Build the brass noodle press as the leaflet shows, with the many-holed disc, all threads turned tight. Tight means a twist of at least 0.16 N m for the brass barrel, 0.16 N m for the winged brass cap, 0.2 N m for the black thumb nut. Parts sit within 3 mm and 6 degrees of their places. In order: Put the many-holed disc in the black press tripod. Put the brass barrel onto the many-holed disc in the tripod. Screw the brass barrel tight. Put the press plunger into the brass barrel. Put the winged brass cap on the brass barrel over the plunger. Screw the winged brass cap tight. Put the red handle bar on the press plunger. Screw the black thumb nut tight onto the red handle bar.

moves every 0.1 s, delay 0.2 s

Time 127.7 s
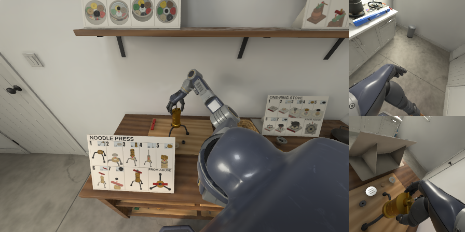C540 R504616398500600500404500474056t515511624i524582625m506582625r490540564l479539558e555584341 L360565202482570569570460559096t515512623i521394624m504394625r487393622l472396602e415574135 E453540

R500499499501547500500i499483498l500500498
R500499499500547500500r500500497l500501498e517513481
R500499499500546501500
R500500499500546501500r500501497l500501498
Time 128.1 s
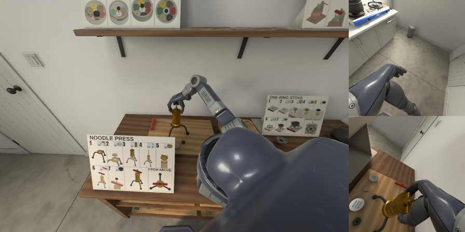C540 R504616398501600501408501539055t515512624i524582625m506581625r490540561l479540555e567593331 L360564202482570569570460559096t515512623i521394624m504394625r487393622l472396602e415574135 E453540

R500499499500547500500
R500499499500547500500e490498509
R500500499500547500500m500485496r499501498l500501498
R500499499500547499500
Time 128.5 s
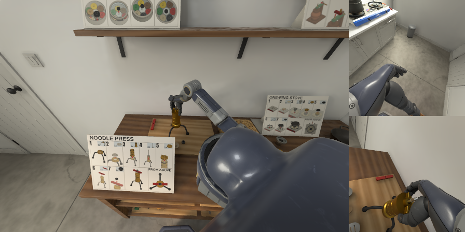C540 R504616398501600500455500589055t515512624i524581625m506581625r490541558l479541553e569597327 L360565202482570569570460559096t515512623i521394624m504394625r487393622l472396602e415574135 E453540

R500499500500546499500e471492521
R500499500500539500500t503530494r500502499
R500499499500529499500
R500499499500516499500
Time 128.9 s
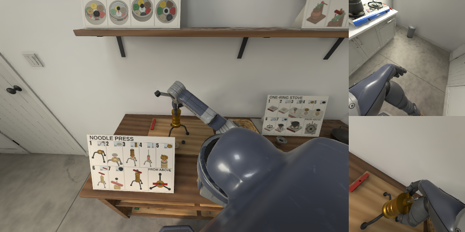C540 R504617398501600500523500597055t514511624i524581625m506581625r490541556l478542551e560595334 L360565202482570569570460559096t515512623i521394624m504394625r487393622l472396602e415574135 E453540

hold
hold
Rt504523497i498488499m500489498
R500499499500499500500t501508500i499496500m500496500
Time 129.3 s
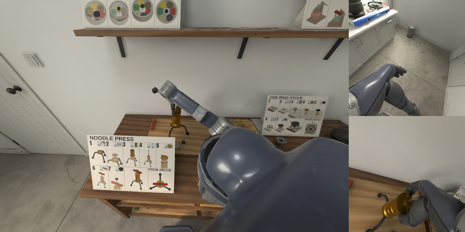C540 R504617398501600500549499587055t513511624i524581626m506581625r490543556l478542551e554594337 L360565202482570569570460559096t515512623i521394624m504394625r487393622l472396602e415574135 E453540

R500499499500494500500t500499500i500501500m500501500
R500499499500487500500t500498500i501502500m500502500
R501500499500473500500t500497500i501503500m500503500e523501489
R501500499499459500500t500496500i500504500m500504500
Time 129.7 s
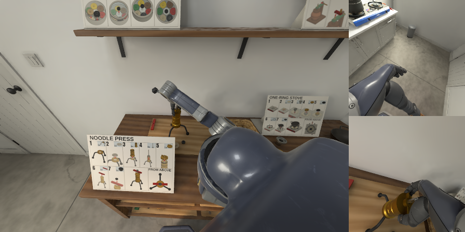C540 R504617398501600500545499589057t514510625i524582626m506582626r490543556l478542551e554594337 L360565202482570569570460559096t515512623i521394624m504394625r487393622l472396602e415574135 E453540

R502499499499453500500i500502500
R502499499500452500500t500498500m500501500r500498502l500499502e524503482
R501500499500452501500t501501500r500499504l500499503
R501500500500453501500i499500500r500497505l501497504
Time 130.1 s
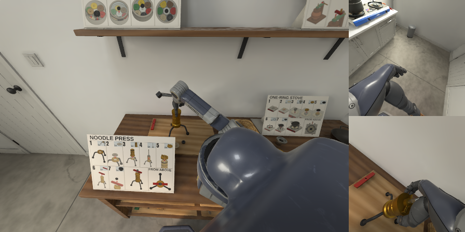C540 R504616398502600500493501600065t514506625i524586626m506586626r490543556l478542551e565595331 L360565202482570569570460559096t515512623i521394624m504394625r487393622l472396602e415574135 E453540

R501500500500453501500t501502500r500499506l501499505
R501499500500452501500
R501499500500452501500r500500504l500500503e490488514
R502499499500452501500
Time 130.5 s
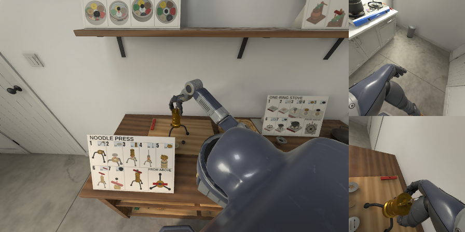C540 R504617398502600500429501570064t514507624i524586626m506586626r490540561l479539555e569595328 L360565202482570569570460559096t515512623i521394624m504394625r487393622l472396602e415574135 E453540

R501499499500452500500r500500502l500500502
R500499499500454500500r500500502
R500499499500461500500
R501499499500471500500e476480516
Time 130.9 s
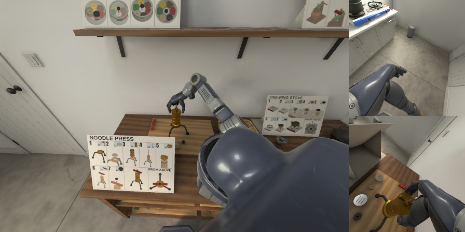C540 R504616398500600500400500505063t515508624i523586626m506586626r490540565l478539558e562588336 L360565202482570569570460559096t515512623i521394624m504394625r487393622l472396602e415574135 E453540

R501499499500485500500
R501499499500495500500
hold
hold
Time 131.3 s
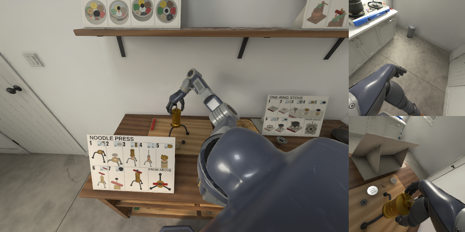C540 R504616398500600500407500463063t515508624i523586626m506586626r490540566l478540559e553581342 L360565202482570569570460559096t515512623i521394624m504394625r487393622l472396602e416574135 E453540

hold
hold
hold
hold
Rt500508500i500493500m500491500
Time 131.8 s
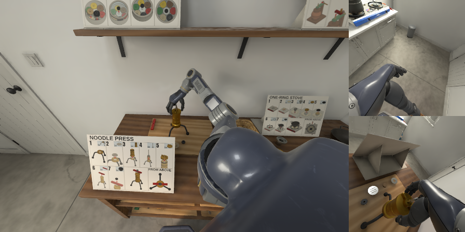C540 R504616398500600500408500461063t515508624i523586626m506586626r490540566l478540559e552580343 L360565202482570569570460559096t515512623i521394624m504394625r487393622l472396602e415574135 E453540

R500500499t501503500i500499500m500498499
R500500499500501500500t501511500i500496500m500495499r500500498l501500499
R500500499500502500500t501522497i499492499m500492497r500500497l501500497
R501500499500510500500t502529495i499488499m500487497
R500500499500520500500r500500497
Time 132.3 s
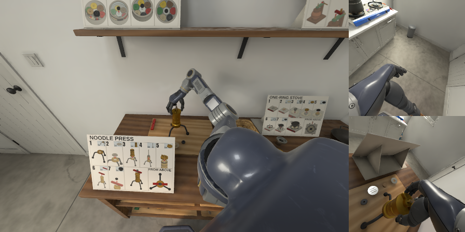C540 R504616398500600500408500462059t515510625i524583626m506583625r490540566l479540559e552581343 L360564202482570569570460559096t515512623i521394624m504394625r487393622l472396602e415574135 E453540

R500499499501532500500t503530494i499485498m500485497r500500497l500500498e527517483
R500499499501542500500l500500498
R500500499500546500500r500500497l500500498
R500500499500547501500t502530494r500500497l500501498
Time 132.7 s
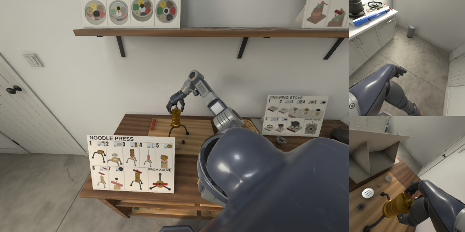C540 R504616398501600500400501490055t515512624i524582626m506582625r490540562l479540556e560586338 L360564202482570569570460559096t515512623i521394624m504394625r487393622l472396602e415574135 E453540

R500500499500547500500e518511482
R500500499500547500500r500501497l500501498
R500500499500547500500
R499500499500547501500
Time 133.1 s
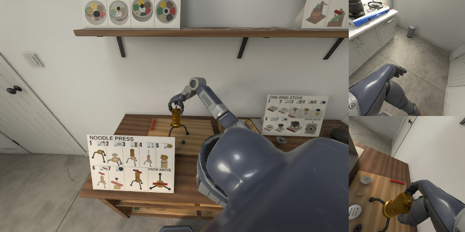C540 R504616399501600500418501557055t514512625i524581625m506581625r490540559l479541553e569593329 L360564202482570569570460559096t515512623i521394624m504394625r487393622l472396602e415574135 E453540

R499500499500547500500r499501499l500501499
R500500500500547500500e482495515
R500499500500547500500t505530494r500502499l500501499
R500499500500546499500
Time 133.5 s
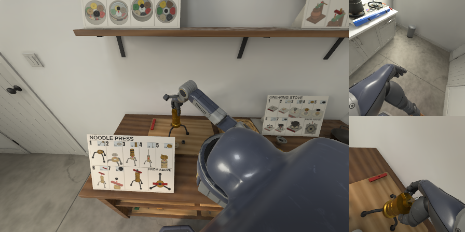C540 R504616398501600500475500597055t513512624i524581625m506581625r490541557l478541552e568595329 L360564202482570569570460559096t515512623i521394624m504394625r487393622l472396602e415574135 E453540

R500499500500538499500e471493519
R500499500500529499500
R501499499500516499500
hold
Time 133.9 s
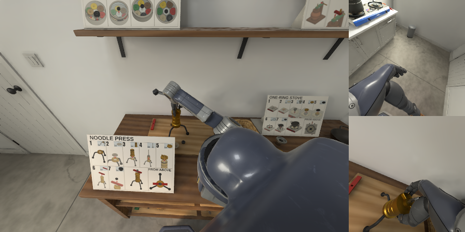C540 R504617398500600500538500592055t513512624i524581625m506581625r490543556l478542551e557593337 L360565202482570569570460559096t515512623i521394624m504394625r487393622l472396602e415574135 E453540

hold
R500499500t506530494m500485497
Rt504523496i499489499m500489498
Rt501508500i499496500m500496500
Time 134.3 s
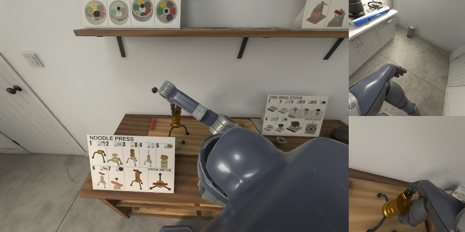C540 R504617398501600500551499586055t514512625i524581625m506582625r490543556l478542551e554592338 L360565202482570569570460559096t515512623i521394624m504394625r487393622l472396602e415574135 E453540

Rt499499500i500501500m500501500
R500499500500495500500t500498500i500502500m500502500
R500500499500487500500t500498500i500503500m500503500
R501500499499472500500t501497500i500504500m500503500e523502488
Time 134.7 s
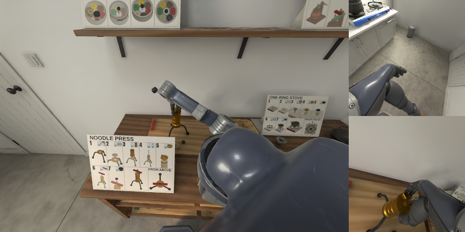C540 R504617399501600500551499586057t513510625i524582626m506582625r490543556l478542551e554592338 L360565202482570569570460559096t515512623i521394624m504394625r487393622l472396602e415574135 E453540

R502500499499459500500m500503500
R503500499500454500500i500501500m500501500r500499502l500499501
R502500499500452501500t501500500r500499504l500498503e526503481
R501499499499452501500m501499500l501498506
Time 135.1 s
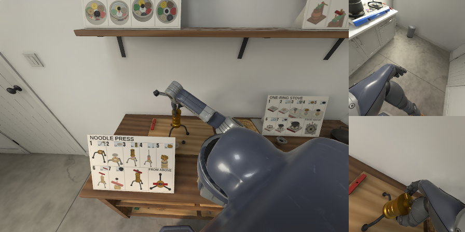C540 R504617398502600500514500599064t514507625i524586625m506586625r490543556l478542551e563593333 L361565202482570569570460559096t515512623i521394624m504394625r487393622l472396602e416574135 E453540

R501499500500452501500t501501500r500499506l501499503
R501499500500452501500
R501499500500452501500r500499505l500500502
R501499499500453501500r499500502
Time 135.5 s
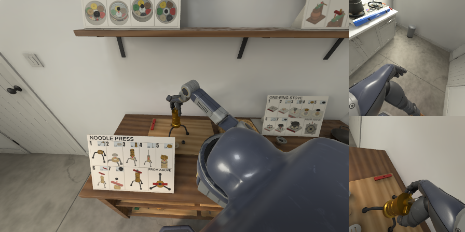C540 R503617398502600500453501588064t514507625i524586626m506586625r490542560l478540555e571594327 L360565202482570569570460559096t515512623i521394624m504394625r487393622l472396602e415574135 E453540

R501500499500453500500r499500502l500500503
R501499500500452500500r500500501e477479524
R500499499499453500500
R500499499500461501500l500499501
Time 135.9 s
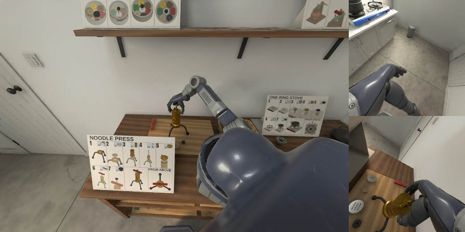C540 R504617398501600500404501527064t515507625i524586626m507586625r490541565l478540558e566591332 L360565202482570569570460559096t515512623i521394624m504394625r487393622l472396602e415574135 E453540

R500499499500471501500
R501499499500484500500
hold
Rl501500500
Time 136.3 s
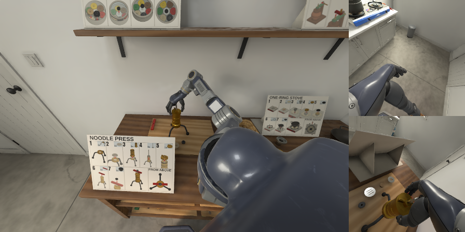C540 R504617398500600500405500468064t515507625i524586626m507586625r490540566l478539559e555582341 L360565202482570569570460559096t515512623i521394624m504394625r487393622l472396602e415574135 E453540

hold
hold
hold
hold
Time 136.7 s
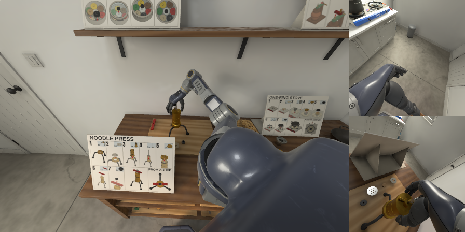C540 R503617398500600500407500464064t515507625i524586626m507586625r490540566l479539559e553581342 L360565202482570569570460559096t515512623i521394624m504394625r487393622l472396602e415574135 E453540

R502499499t500508500i500492500m500492500
Rt500502500i500499500m500498500
Rt501512499i500495500m500495499r500500498l500500499
R501499500501502500500t502521497i499491499m500491498r500500497l500500497
R501499500501510500500t502529495i499487499m499487497
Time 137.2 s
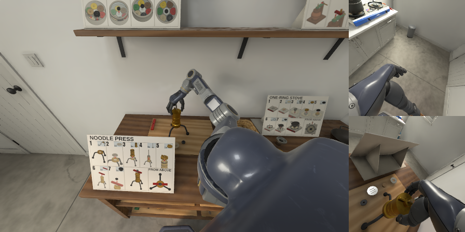C540 R504617398500600500407500464059t515510625i524583626m507583626r490540566l479539559e553581342 L360565202482570569570460559096t515512623i521394624m504394625r487393622l472396602e415574135 E453540

R500499499500520500500t502527495m499487497r500500497l501500497e518510490
R500500499500532500500t501529494i498483498m499483496r500500497l501501498
R500500499500542500500l501501498
R500499499500546500500m500484497r500500497l500500498e528518476
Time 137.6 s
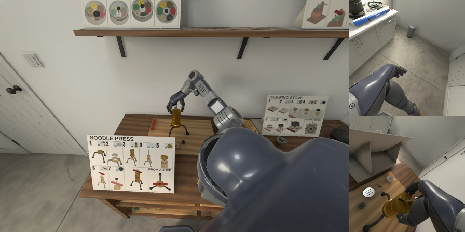C540 R504617398501600500401501485055t515513624i524582626m506582625r490540562l479539556e558583340 L360565202482570569570460559096t515512623i521394624m504394625r487393622l472396602e415574135 E453540

R501499499500547500500l500500498
R500500499500547500500
R500500499500547500500t502530494i499485498r499501498l500501498
R500499499500547500500
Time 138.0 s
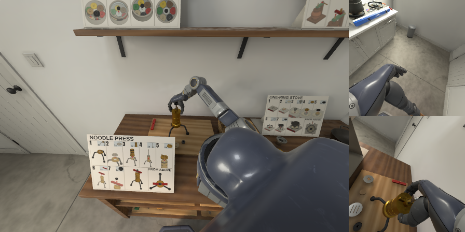C540 R504617398501600500415501552054t515512624i524581626m506581625r491540559l479540553e569591330 L360564202482570569570460559096t515512623i521394624m504394625r487393622l472396602e415574135 E453540

R500500500500547500500e497497504
R500500500500548500500r500501498l500501499
R500499500500548500500
R500500500500547499500
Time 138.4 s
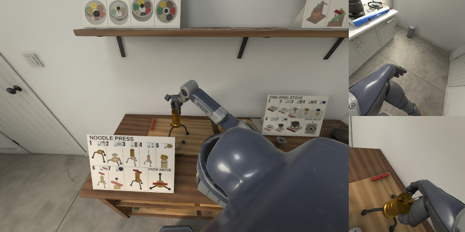C540 R504617399501600500469500595054t514512624i525581625m506581625r490541557l479541552e571592328 L360564202482570569570460559096t515512623i521394624m504394625r487393622l472396602e415574135 E453540

R501499500500546499500e469492522
R501499500500539499500t504531494i498486498r500502500
R501499500500529499500
R501499500500516500500
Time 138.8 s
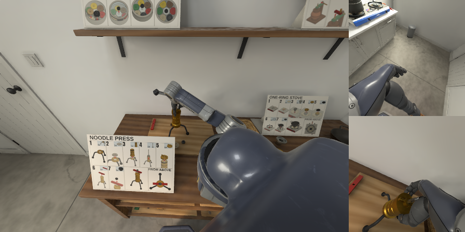C540 R504617399500600500536500593054t513512624i525581625m506581625r490542556l478542551e561591336 L360565202482570569570460559096t515512623i521394624m504394625r487393622l472396602e415574135 E453540

hold
R501499500499501499500
hold
Rt505531494
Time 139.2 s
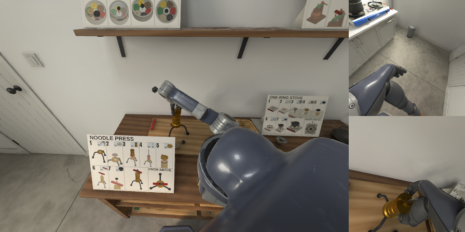C540 R504617399500600501554499584054t513512624i524581625m506581625r490543556l478542551e554590339 L360565202482570569570460559096t515512623i521394624m504394625r487393622l472396602e415574135 E453540

Rt504523497i498489499m500489498
Rt501508500i499496500m500496500
R501499500500499500500t500499500i500501500m500501500
R501499499500494500500t500498500i501502500m500502500
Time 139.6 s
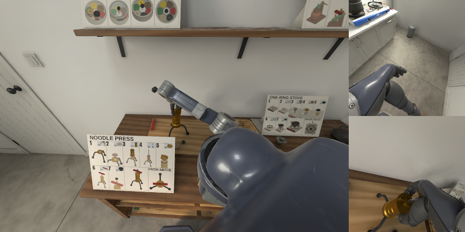C540 R504617399501600500554499584055t514511624i524581626m506581625r490544556l478542551e554590339 L360565202482570569570460559096t515512623i521394624m504394625r487393622l472396602e415574135 E453540

R501500499499487500500t500498500i501504500m500504500
R501500499499473500500t500497500i500504500m500504500e522500489
R501500499499459500500
R502500499500453500500t500497500i500501500m500501500
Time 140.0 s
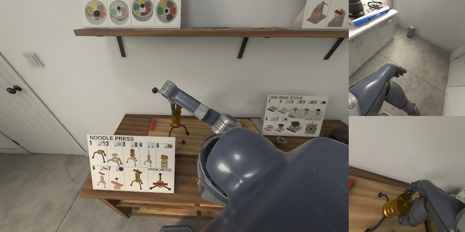C540 R504617399501600500546500589060t514508625i524583626m506584626r490544556l478542551e556590338 L360565202482570569570460559096t515512623i521394624m504394625r487393622l472396602e415574135 E453540

R501500499500452501500t501500500r500500503l501498503e528504480
R501499499500452501500r500498506l500498505
R501499499500452501500t501502500i499500500r500496505l500499504
R501499500499452501500r500498505l500499502
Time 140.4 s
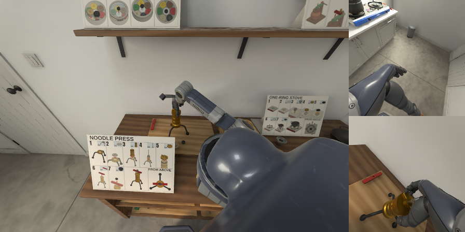C540 R504617398502600500473501596065t514506625i524586626m506586626r490543558l479540553e569592330 L360565202482570569570460559096t515512623i521394624m504394625r487393622l472396602e415574135 E453540

R501499500499452501500r500500502l500500502
R501499500500452501500r500500502
R501500500500452501500r500500502e484488517
R501500499500452500500l501500502
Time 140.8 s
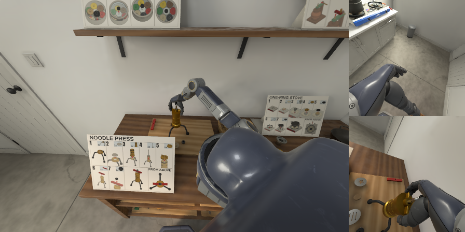C540 R504617399501600500416501554064t515507625i523586626m506586626r490541563l478539556e571591328 L360565202482570569570460559096t515512623i521394624m504394625r487393622l472396602e415574135 E453540

R500498499500454500500r500500502
R500498499500461501500
R500499499500471501500l500500501
R501499499500484500500
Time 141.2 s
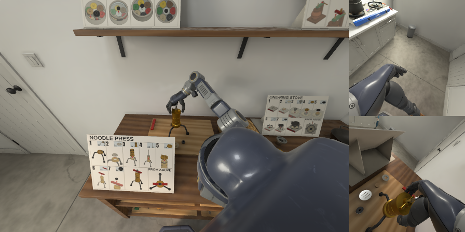C540 R504617398501600500401500487064t515507625i523586626m506586626r490540566l479539558e561585337 L360564202482570569570460559096t515512623i521394624m504394625r487393622l472396602e415574135 E453540

R501499499
hold
hold
hold
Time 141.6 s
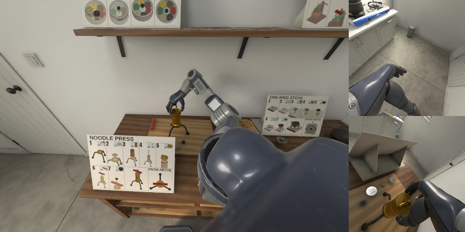C540 R504616398500600500406500467064t515507625i523586626m506586626r490540566l479539559e555581342 L361564202482570569570460559096t515512623i521394624m504394625r487393622l472396602e415574135 E453540

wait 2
Rt500507500i500492500m501491500
R500500499t501502500i500499500m501498500
Rt501512500i500495500m500494499r500500498l500500499
R501500499501502500500t502522497i499491499m500492497r500500497l500500497
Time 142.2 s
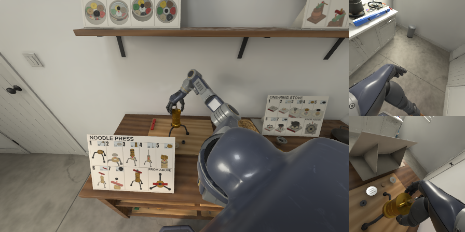C540 R504617398500600500405500467058t515510625i523583626m506582626r490540566l479539559e554581342 L360564202482570569570460559096t515512623i521394624m504394625r487393622l472396602e415574135 E453540

R501500499501510500500t502530495i499486499m499487497l501500497e512504494
R500500499500520500500t502528495r500500497
R500500499500532500500t502530494i499484498m500485497r500500497l501501498
R500500499500542500500l501501498e529519477
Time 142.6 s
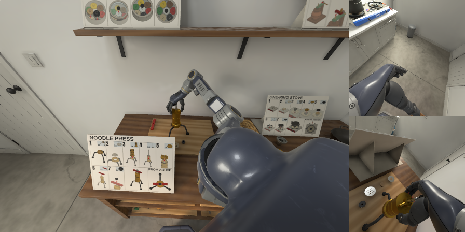C540 R504617398501600501403501478055t515512625i524582626m506582625r490540563l479539557e557582341 L360564202482570569570460559096t515512623i521394624m504394625r487393622l472396602e415574135 E453540

R500500499501546500500r500500497l500500498
R500500499501547500500l500500498
R500500499500548501500r500500497l500500498e517507484
R500500499500547501500
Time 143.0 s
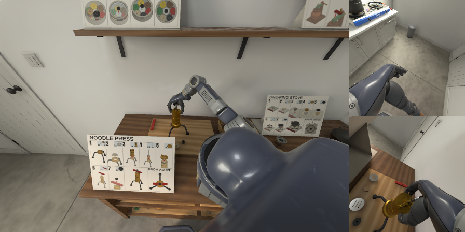C540 R504617399502600501408501539055t514512625i524581625m506581625r491540560l479540554e568589332 L360564202482570569570460559096t515512623i521394624m504394625r487393622l472396602e415574135 E453540

R500500499500547500500t504530494r499501498l500501498
R500500499500547500500
R499500499500548500500
R499500499500548500500r500501499l500501499e478495518
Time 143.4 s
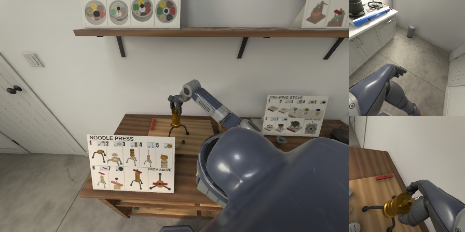C540 R504617399501600500456501590055t514512625i524581625m506581625r490541557l479541552e572591328 L360564202482570569570460559096t515512623i521394624m504394625r487393622l472396602e415574135 E453540

R500500499500547499500
R500500500500546499500
R500499500500539499500t505530494r500502499e469494519
R500499500500529499500
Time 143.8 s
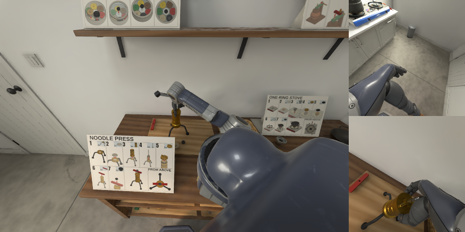C540 R504617398501600500525500597054t514512625i524581625m506581625r490542556l478542551e564590334 L360565202482570569570460559096t515512623i521394624m504394625r487393622l472396602e415574135 E453540

R500499499500516499500
R500499499500506500500
hold
hold
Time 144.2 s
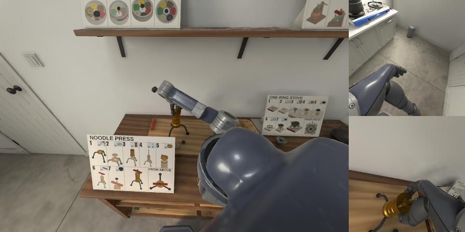C540 R504617398501600500557499582054t514512625i524581625m506581625r490543556l478542551e554588340 L360565202482570569570460559096t515512623i521394624m504394625r487393622l472396602e415574135 E453540

Rt504523496i498489499m500489498
R500499500499499499500t501508500i499496500m500496500
R500499500499494499500t500499500i500501500m500501500
R500500500500487500500t500498500i501502500m500502500
R500500499499472500500t500497500i501503500m500503500e523501489
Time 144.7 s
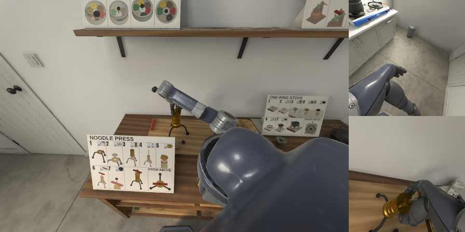C540 R504617398501600500557500582055t514512625i524582626m506582625r490543556l478542551e554588340 L360565202482570569570460559096t515512623i521394624m504394625r487393622l472396602e415574135 E453540

R501500499499457500500t500497500i500504500m500503500
R502499499500451500500i500502500e534504478
R502499499500450500500m500501500r500499502l500499501
R502499499500451500500t501500500r500496504l501498505
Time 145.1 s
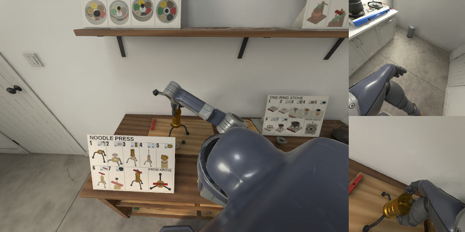C540 R504617398501600500520500598062t514508625i524585626m506585626r490543556l478542551e563589335 L360565202482570569570460559096t515512623i521394624m504394625r487393622l472396602e416574135 E453540

R502500500499452501500i499500500r500499505l500499504e514501488
R501500500499452501500t501501500r500499503l501498504
R501499500500452501500r500501504l500499504
R501499499500452501500l501499504
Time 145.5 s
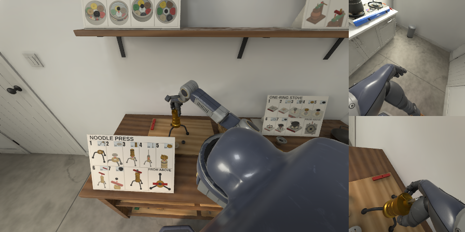C540 R503617398502600500449501586064t514507625i524586626m506586626r490541559l479540554e572591328 L360565202482570569570460559096t515512623i521394624m504394625r487393622l472396602e415574135 E453540

R501499500500451501500r500501503l500500503
R501499500500450500500r500500502e476483524
R501499499500451500500l500500501
R500498499500458501500r500499501
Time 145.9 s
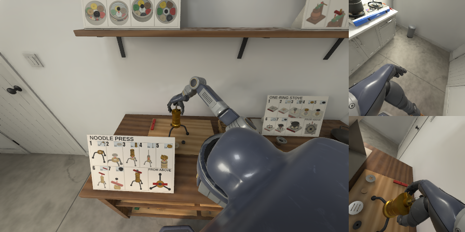C540 R504617398501600500408501539064t515508625i523586626m506586626r490541563l479539558e568589332 L360565202482570569570460559096t515512623i521394624m504394625r487393622l472396602e415574135 E453540

R500499499500467501500r500499501
R501499499500481500500
R501499499500493499500r500499501
hold
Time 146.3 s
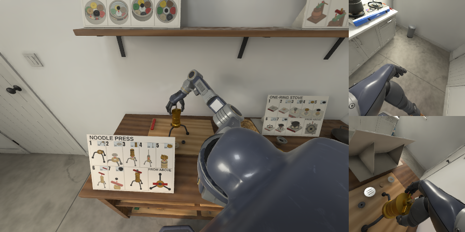C540 R504617398499600500405499468063t515508625i523586626m506586626r490541565l479539559e556580341 L360564202482570569570460559096t515512623i521394624m504394625r487393622l472396602e415574135 E453540

hold
hold
hold
hold
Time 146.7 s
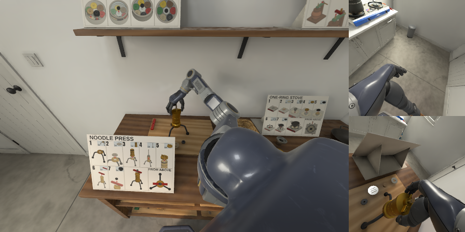C540 R504617398500600500408500462063t515508625i523586626m506586626r490540566l479539559e553579343 L360564202482570569570460559096t515512623i521394624m504394625r487393622l472396602e415574135 E453540

Rt500506500i500494500m500493500
R501499499t501500500i501500500m500499500
Rt500508500i500497500m500496499r500500499l500500499
R501499499500502500500t501517498i499493499m500494498r500500497l501500497
R501499499500510500500t502528495i499487499m500488497
R500499499501520501500t502527495m500488497r500500497e521510488
